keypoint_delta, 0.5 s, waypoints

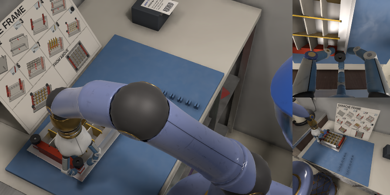R -197 1042 625, 2 100 -1, 56 -2 -82, 38, tips 0 -27 147, 23 13 146, -23 14 146. Base. Camera 1912, -1 78 63, 100 2 0

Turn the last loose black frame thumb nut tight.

R497496497487500499510501507t500501500i500500500m500500500 B500500500
